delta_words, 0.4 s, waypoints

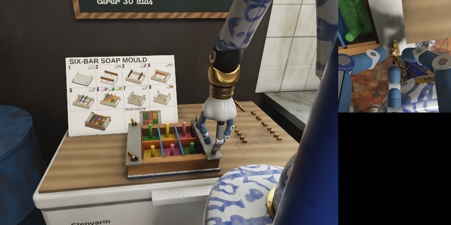R 135 372 530, 0 100 1, 85 0 -53, 24, tips 0 -21 146, 17 10 146, -16 9 146. Base. Camera 1336, 0 46 89, 100 -1 0

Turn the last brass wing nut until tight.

R right 1 ccw 52 open 3t500500500i501501501m498501500 B500500500
